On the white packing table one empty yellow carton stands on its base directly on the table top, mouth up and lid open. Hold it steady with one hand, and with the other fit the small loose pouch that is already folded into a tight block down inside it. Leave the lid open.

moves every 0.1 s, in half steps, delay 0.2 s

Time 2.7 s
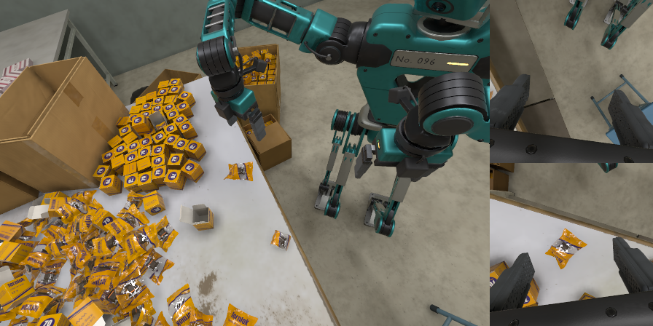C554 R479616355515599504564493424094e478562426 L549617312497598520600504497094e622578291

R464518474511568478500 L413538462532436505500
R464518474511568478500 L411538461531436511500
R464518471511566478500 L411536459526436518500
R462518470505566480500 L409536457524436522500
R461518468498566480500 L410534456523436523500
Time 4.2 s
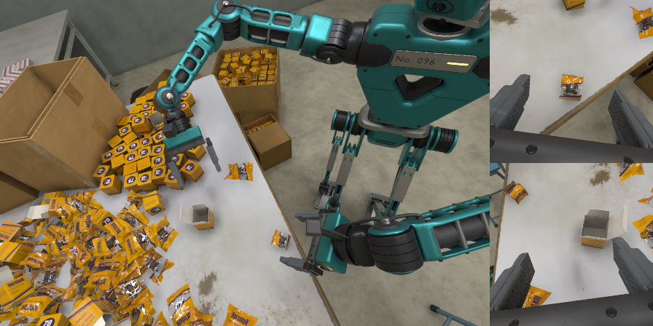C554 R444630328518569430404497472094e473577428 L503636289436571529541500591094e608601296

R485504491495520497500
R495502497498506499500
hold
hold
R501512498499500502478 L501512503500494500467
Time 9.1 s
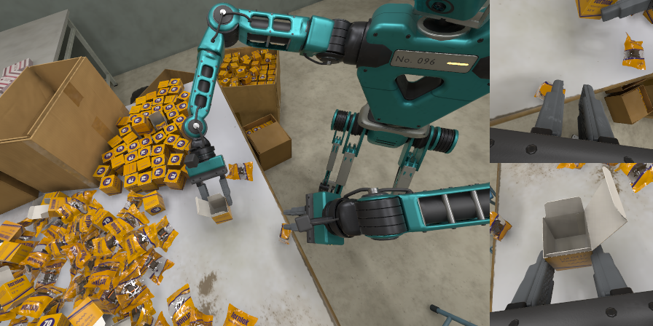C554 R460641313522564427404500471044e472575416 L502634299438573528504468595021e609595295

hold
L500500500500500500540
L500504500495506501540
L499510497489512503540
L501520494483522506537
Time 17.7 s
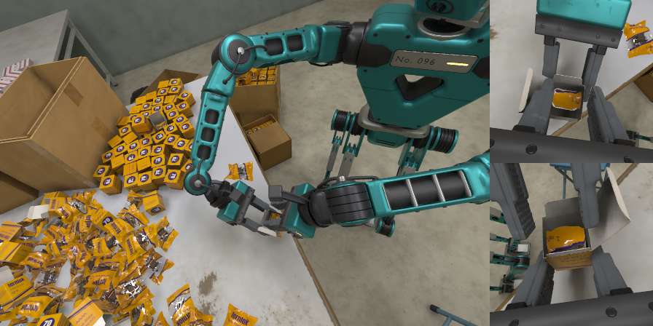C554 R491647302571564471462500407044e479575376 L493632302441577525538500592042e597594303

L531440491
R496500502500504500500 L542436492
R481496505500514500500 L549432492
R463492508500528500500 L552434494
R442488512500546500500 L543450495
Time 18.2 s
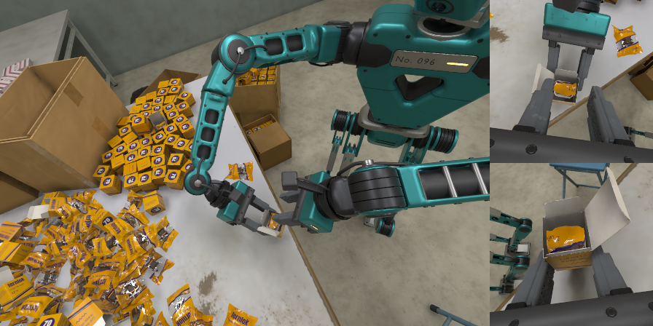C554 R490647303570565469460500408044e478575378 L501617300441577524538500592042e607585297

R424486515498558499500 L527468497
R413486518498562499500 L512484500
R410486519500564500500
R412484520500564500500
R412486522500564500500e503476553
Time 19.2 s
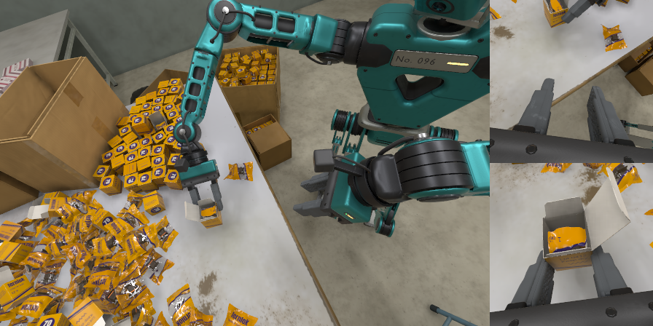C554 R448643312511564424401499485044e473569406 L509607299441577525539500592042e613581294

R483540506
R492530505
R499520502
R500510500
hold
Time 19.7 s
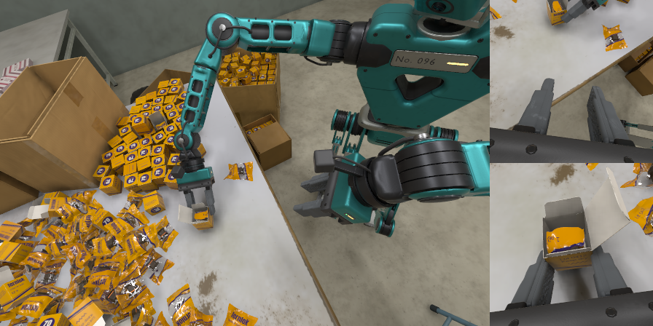C554 R443654314509564424401500488044e471577406 L509607299441577525538500592042e613581294

R500500500
R500500500500500500522
hold
hold
hold
hold
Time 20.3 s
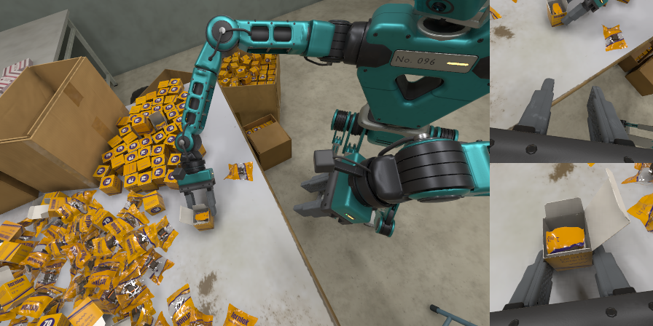C554 R443655314509564424401499488056e471577405 L509607299441577525538500592042e613581294

hold
hold
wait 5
R500494507
R499486518
R496472530
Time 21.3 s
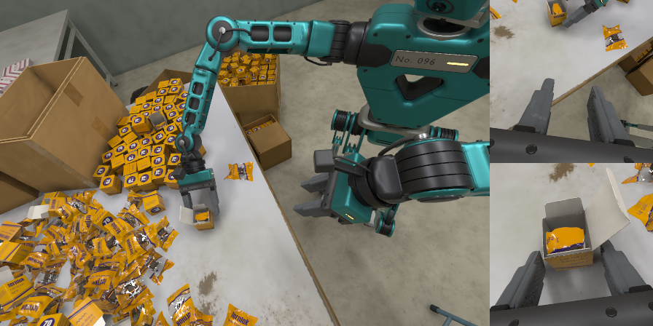C554 R443655314509564424401499488066e471577406 L509607299441577525538500592042e613581294

R496460542
R495444548
R495434548e520452540
R495430544
R496434537
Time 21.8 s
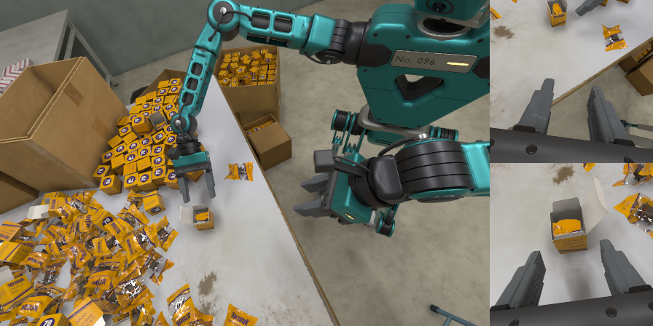C554 R441642325508564423401499489066e474568417 L509607299441577525539500592042e613581294

R498454527
R499476513
R498490503
hold
R500500500
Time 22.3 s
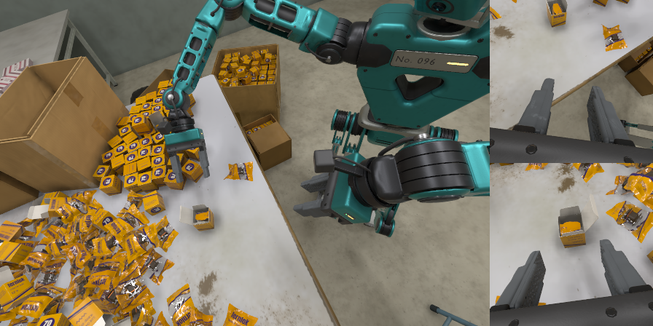C554 R440631331509564424401499488066e478561422 L509607299441577525539500592042e613581294

hold
hold
hold
hold
hold
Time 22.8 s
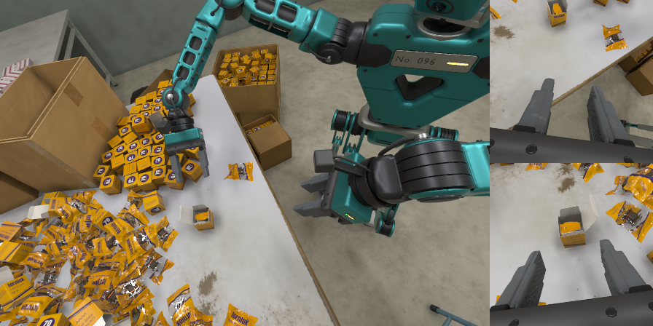C554 R440631331509564424401499488066e478561422 L509607299441577525538500592042e613581294

hold
hold
hold
hold
hold
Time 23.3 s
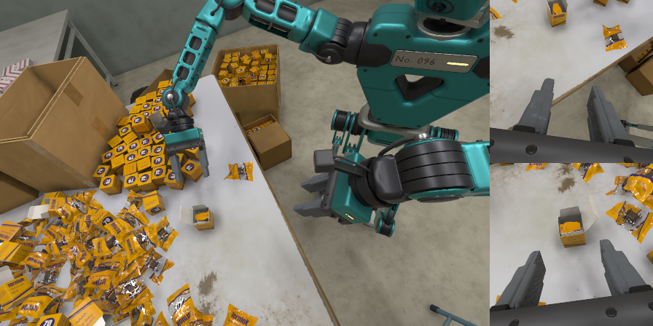C554 R440631331509564424401499488066e478561422 L509607299441577525538500592042e613581294

done
